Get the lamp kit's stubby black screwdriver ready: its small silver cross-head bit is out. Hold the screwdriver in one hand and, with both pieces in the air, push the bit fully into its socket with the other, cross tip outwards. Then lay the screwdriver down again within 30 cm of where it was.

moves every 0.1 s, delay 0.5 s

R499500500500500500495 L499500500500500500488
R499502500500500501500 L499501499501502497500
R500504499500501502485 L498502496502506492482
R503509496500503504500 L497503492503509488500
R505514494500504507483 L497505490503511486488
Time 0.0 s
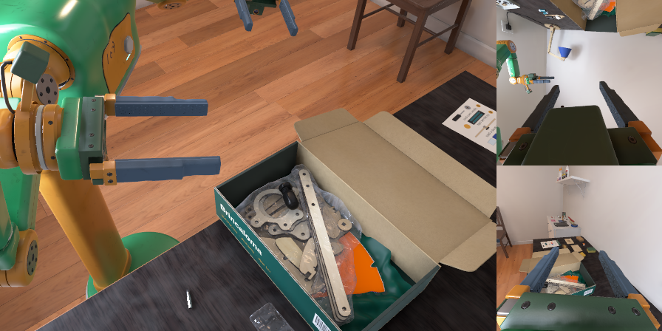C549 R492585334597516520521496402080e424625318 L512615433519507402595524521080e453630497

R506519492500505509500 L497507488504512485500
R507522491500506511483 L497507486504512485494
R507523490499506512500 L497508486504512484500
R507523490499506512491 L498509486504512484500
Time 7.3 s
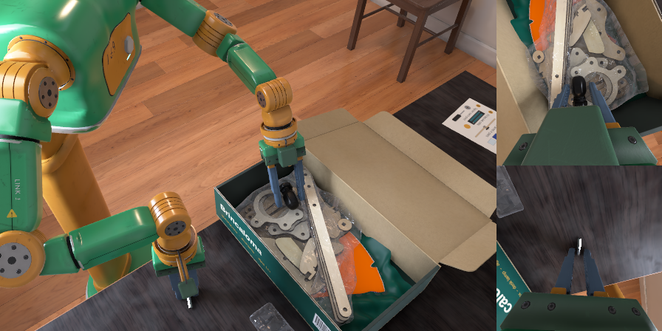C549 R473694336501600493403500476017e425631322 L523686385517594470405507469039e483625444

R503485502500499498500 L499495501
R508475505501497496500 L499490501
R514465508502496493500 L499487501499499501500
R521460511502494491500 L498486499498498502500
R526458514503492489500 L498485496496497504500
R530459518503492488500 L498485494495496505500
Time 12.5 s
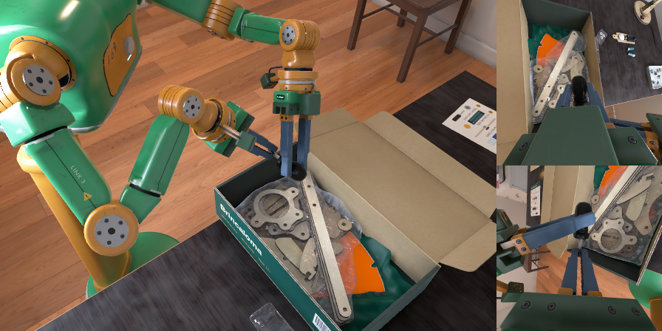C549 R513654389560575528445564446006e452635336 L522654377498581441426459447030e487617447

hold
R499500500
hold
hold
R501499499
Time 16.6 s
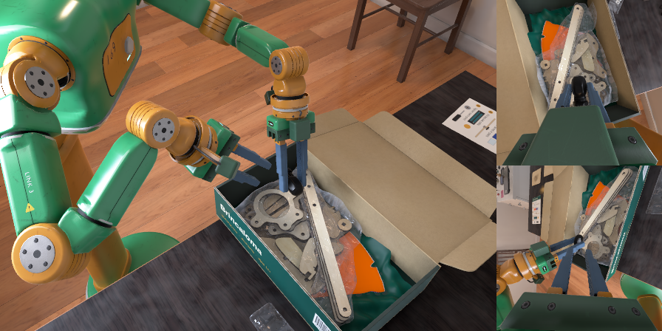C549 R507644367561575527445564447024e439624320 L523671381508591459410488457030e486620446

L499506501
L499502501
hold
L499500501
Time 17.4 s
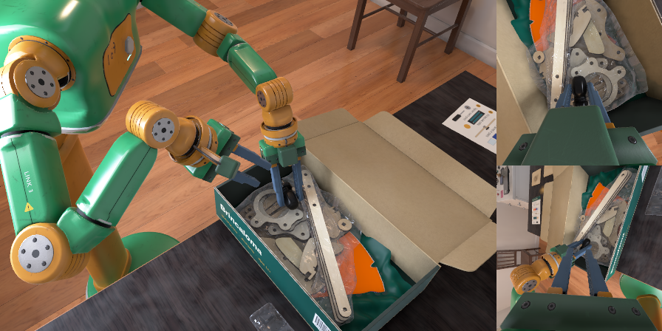C549 R507644367561575527445564447024e439623320 L523686385517594470405507469030e483624444

hold
L499499502500500500510
L499498502
L498494502
L497487503
L497478505
L496469507
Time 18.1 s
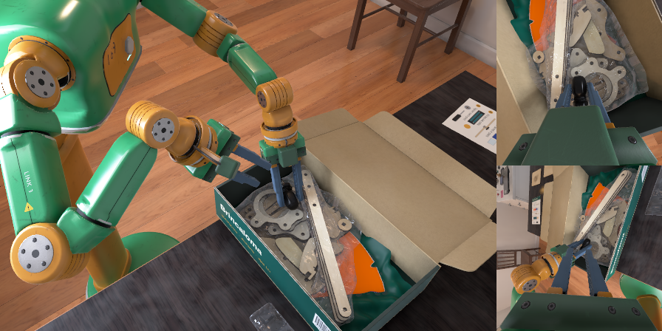C549 R507644367561575527445564447024e439623320 L523686385517594470405507468030e483624444

L495462508499500500507
L495458509
L495462508500500500505
L496472506
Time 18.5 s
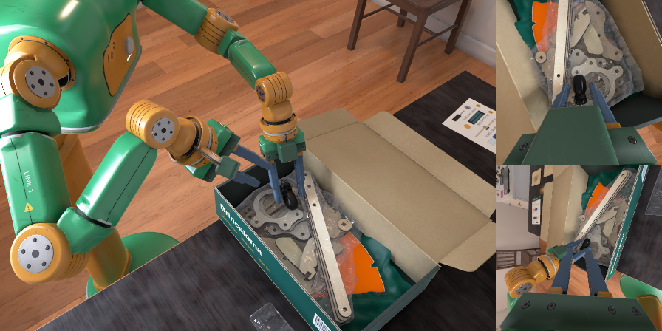C549 R507644367561575527445564447024e439623320 L523683385517594470405507468040e484624446

L498483504
hold
hold
hold
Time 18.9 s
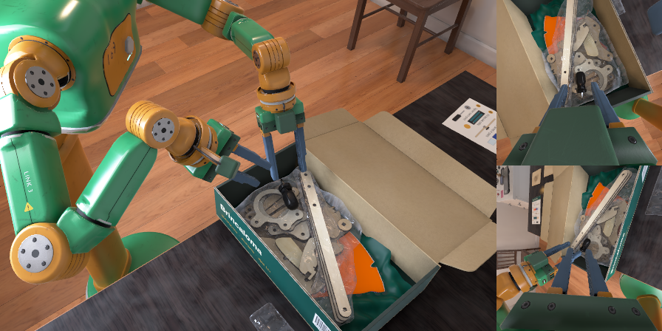C549 R507644367561575527445564447024e439623320 L521665389518594469405507468048e487620451

hold
hold
hold
hold
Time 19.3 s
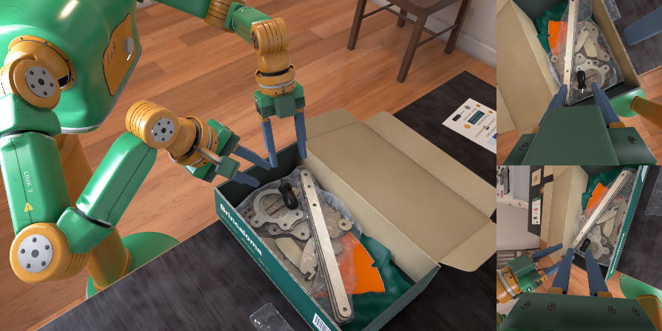C549 R507644367561575527445564447024e439623320 L521659390517594470405507468048e488616452

hold
hold
hold
hold
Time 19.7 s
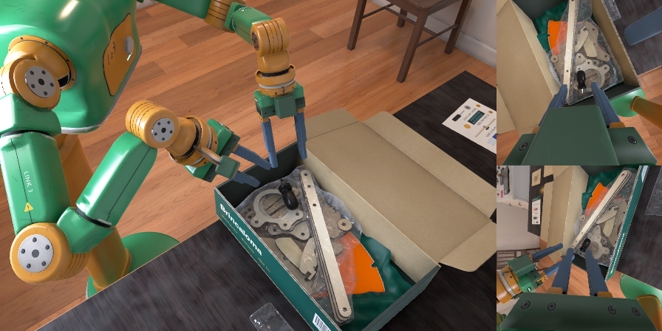C549 R507644367561575527445564447024e439623320 L521659390517594470405507468048e488616452

hold
hold
hold
hold
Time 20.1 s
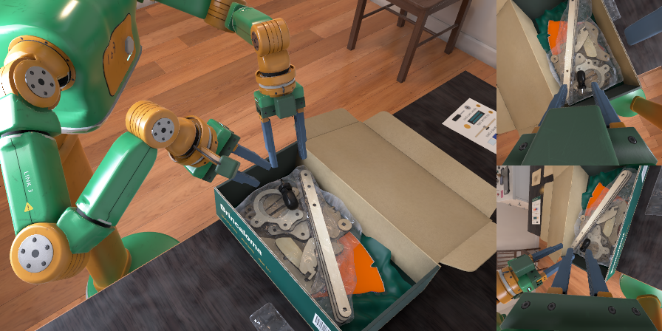C549 R507644367561575527445564447024e439623320 L521659390517594470405507468048e488616452

done
